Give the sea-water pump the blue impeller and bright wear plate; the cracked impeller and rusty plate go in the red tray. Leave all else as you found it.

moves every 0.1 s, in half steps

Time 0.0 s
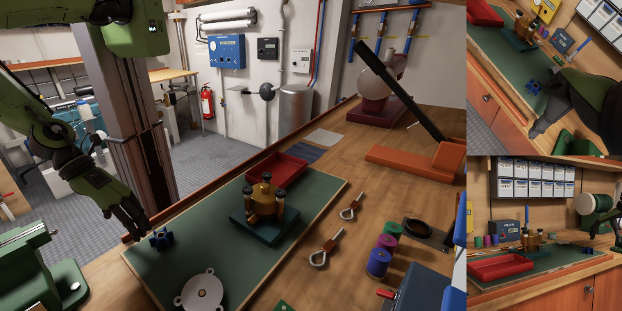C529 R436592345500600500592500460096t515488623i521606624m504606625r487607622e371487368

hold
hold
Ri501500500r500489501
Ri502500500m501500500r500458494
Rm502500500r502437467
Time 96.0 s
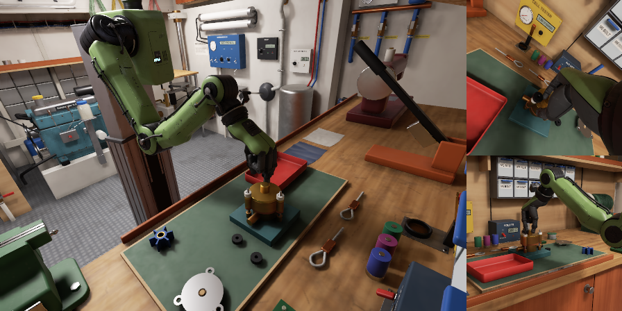C529 R514581372500600500574500433015t515527624i514571626m507543574r490540566e439571411

R534498539500482500500
R521502500501498501500i501491499
R504502474500508500500i501492499
R496504478
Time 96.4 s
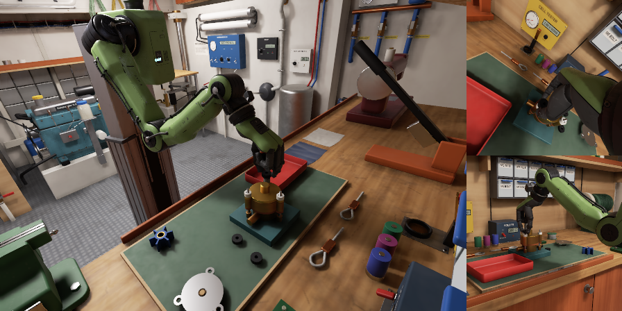C529 R519581373500600500576500435012t515527625i515567626m507543574r490540566e442570413

R498506493i500498499
Ri500501500
hold
hold
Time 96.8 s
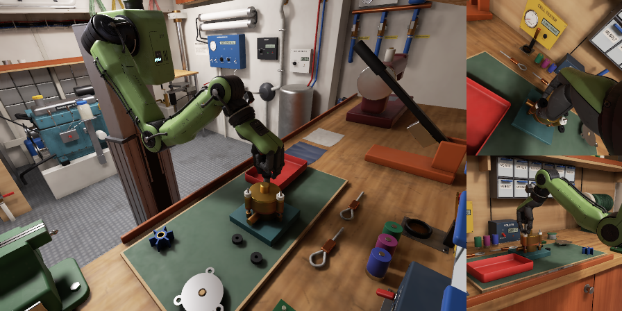C529 R519581372500600500576500434012t515527625i515566625m506543574r490540566e441570412

hold
hold
Rt500505500i500496500
Rt500506500i500495500
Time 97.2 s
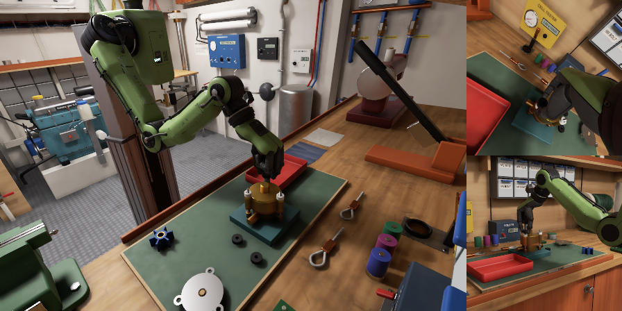C529 R518581372500600500576500434010t515529625i515565626m506543574r490540566e441570412

Rt500506500i500497500
Rt501507498i501493498m500500499r500500499
Rt501514495i502485495m500500497r500500497
Rt502520492i503479492
R500500500t502520493m500500497r500500497
Rt502521493m500500497r500500497
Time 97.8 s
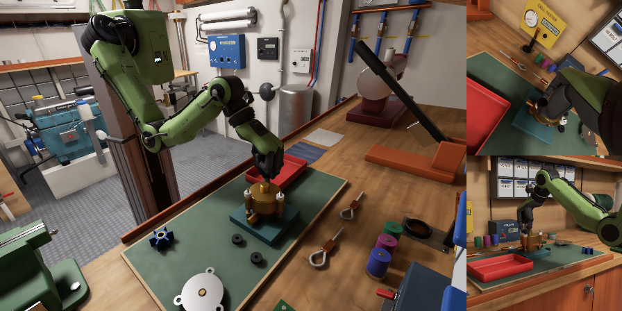C529 R518582372500600500576500434007t515531624i515563625m507543571r490540563e441570412

Rm500500497
Rm500500497r500501497
hold
R500498500499498501500m500500497r500501497
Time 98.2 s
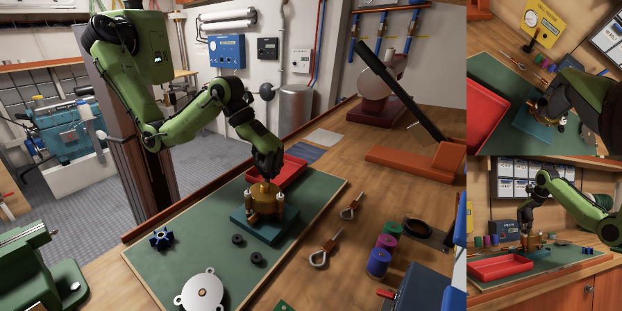C529 R518582372500600500576500434007t515531624i515563625m507544568r490541559e441570412

R500496500497494503500
R500494503495488506500m500500497r500501498
R500494503490480508500
R502494504486472509500
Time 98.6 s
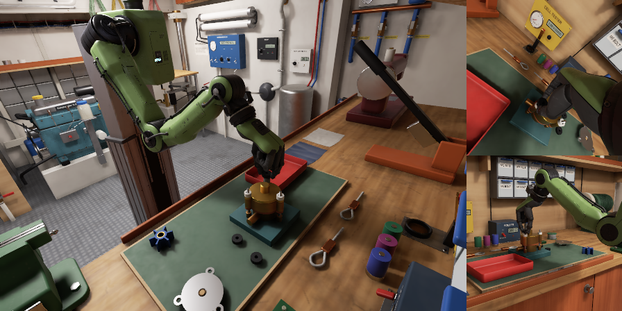C529 R518581372496600496581501441007t516531624i515563625m507544564r490542557e442570413

R502492504482468511500t500520493m500501498r500501499
R500494506481468509500
R502500504482470508500
R502502504482472508500
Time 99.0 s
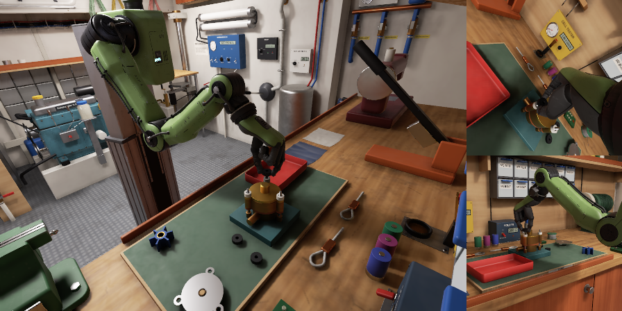C529 R518580372493598483591500458008t515531624i515563625m507545562r490543556e442570414

R500498503487482505500
R499494501
hold
hold
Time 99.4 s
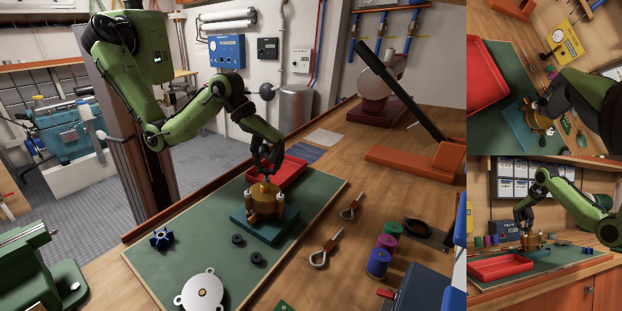C529 R518579372492597475595500468008t515531624i515563625m507545562r490543556e442570414

hold
R501486501
R506474503500498500500
R536472505500492500500
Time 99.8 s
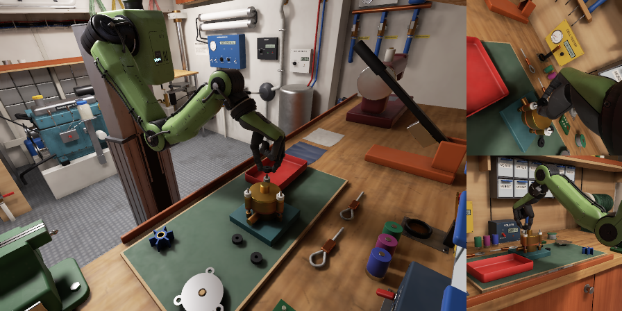C529 R519577372492597475595500469008t515531624i515563625m507545562r490543556e444569414

R566486508501486501500
R578520509500484500500
R573558509500484500500
R559588510500486500500
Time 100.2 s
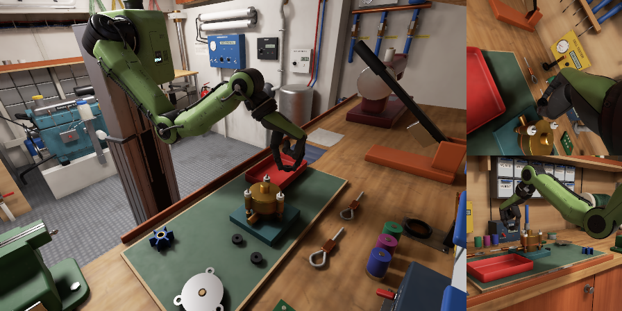C529 R533581374494597475598501479008t515531624i515563625m507545562r490543556e453564416

R547600508499490499500
R533602506500494497500
R523594505500496497500
R512570505
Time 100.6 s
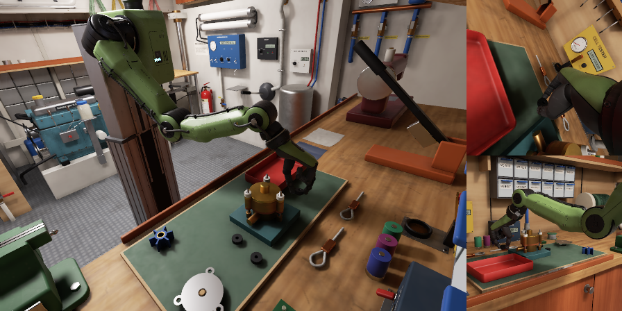C529 R541600375495597475599501484008t515531624i515563625m507545562r490543556e454564419

R503544503
R499520501
hold
hold
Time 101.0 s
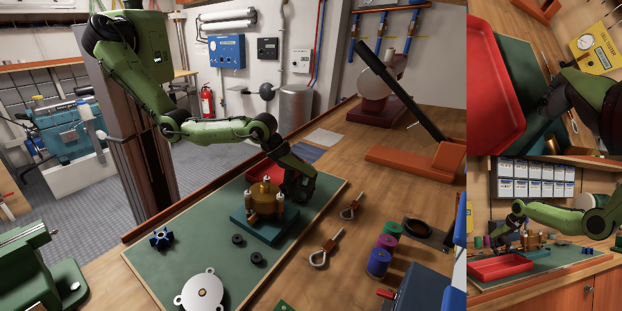C529 R541606375496597475599500485008t515531624i515563625m507545562r490543556e453565419

Rt501515495i502485495
Rt500505499i501495499
R500500500t500499500i500501500
Rt500498500i500502500
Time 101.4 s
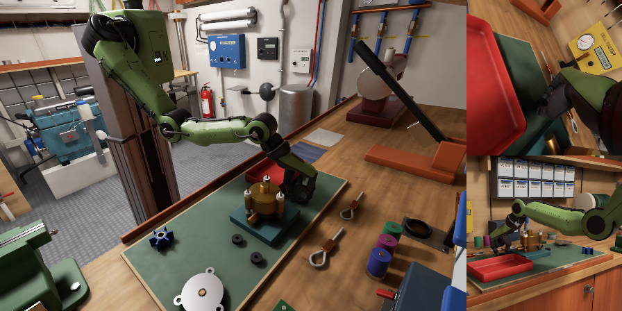C529 R541606375496597475599500484010t514530624i515565625m507545562r490543556e453565419

Rt500497500i500503500
Rt500496500i500504500
Rt501496500i500504500m500499505r500498504
Ri500504500m500498507r500499505
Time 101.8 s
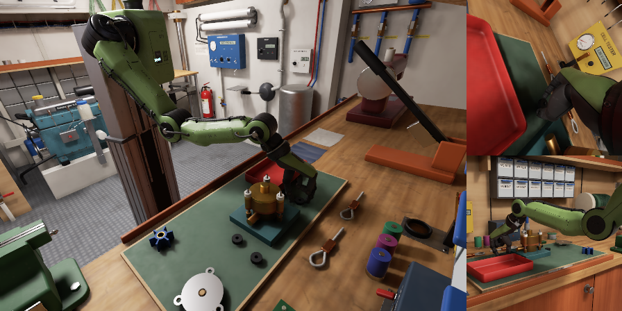C529 R541606375496597475599500484016t514526624i515569625m507544564r490542557e453565419

Ri500502500m500498507r500499505
Ri500499500m499500506r500499506
R500496500m499501505
R500478500r500499504
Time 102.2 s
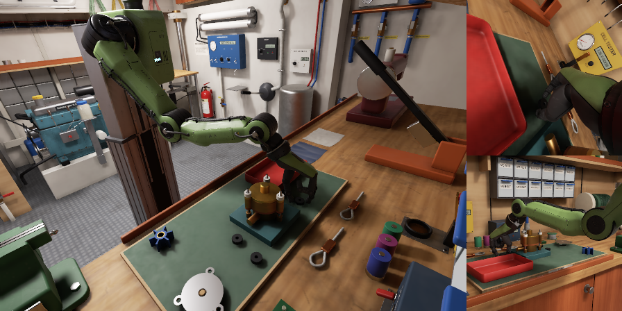C529 R541606375496597475599500484017t515525624i515570625m506543572r490541564e453565419

R499454499
R491428495501506499500
R483412490506514497500
R472400483508520494500
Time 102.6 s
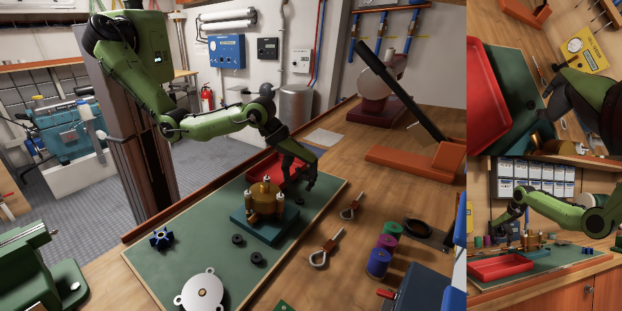C529 R540593374496597476598499480017t515524624i515570625m506543574r490540566e454564418

R465402479510526492500
R458424475511530494500
R453452474512534492500
R452476473514536494500
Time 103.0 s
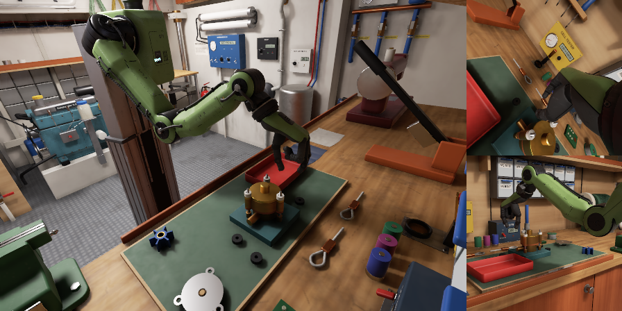C529 R531577370498599484591495459017t515524624i515570625m506543574r490540566e451563413

R452492473514536494500
R453500471513536495500
R453502471513536495500
R455500472514536496500
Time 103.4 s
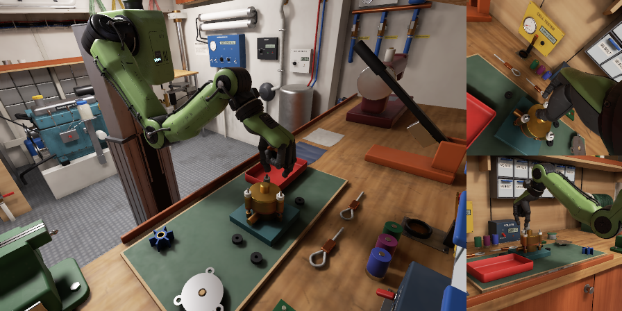C529 R522576364500600494577497437017t515524624i515570625m506543574r490540566e445565408

R458500475513534498500
R474500484507520498500
hold
R499500499
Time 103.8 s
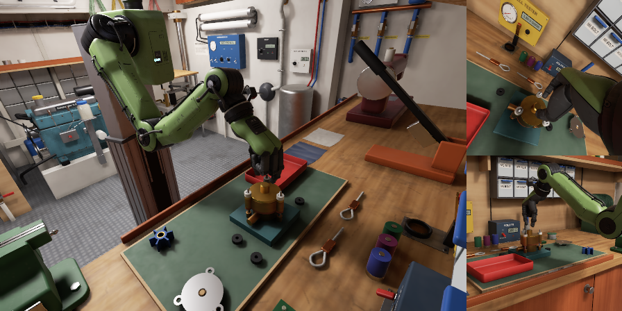C529 R516576361501600500566499425017t515524624i515570625m506543574r490540566e442566405

hold
hold
hold
hold
R499518499
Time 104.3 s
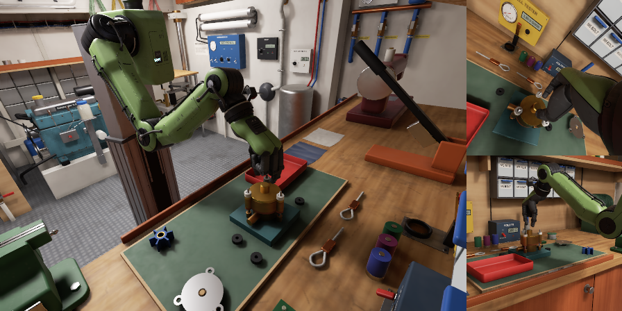C529 R516576361501600500566499425017t515524624i515570625m506543574r490540566e442566405

R497536500
R497542500501500501500
R500530500
R500516500
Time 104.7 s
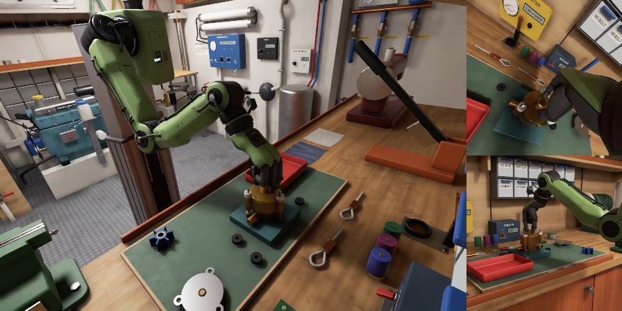C529 R516583361500600500566500425017t515524624i515570625m506543574r490540566e440568406

hold
R500500500
R500500500
Rt500504500i500496500
Rt500505500i500495500
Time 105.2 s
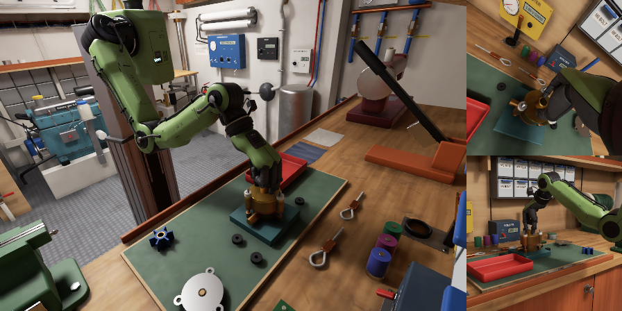C529 R516584361500600500566500425014t515526624i515568625m506543574r490540566e439568407

Rt500505500i500495500
Rt500505500i500495500
Rt500504500i500495500
Rt500501500i500498500
Rt500506498i501493498m500500499r500500499
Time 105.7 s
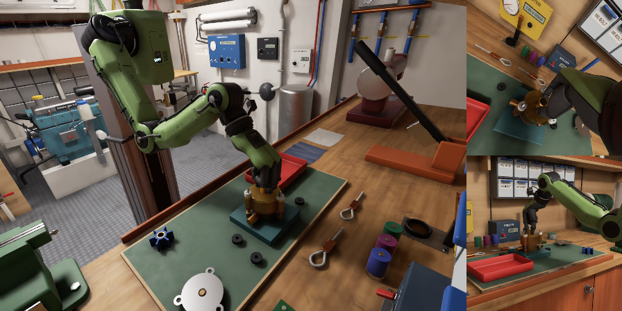C529 R516584361500600500566500425008t515530625i515563626m506543574r490540566e439568407

Rt501513496i502487496m500500497r500500497
Rt502518494i503483494
Rm500500497r500500497
Ri502483494m500500497r500500497
Rm500500497
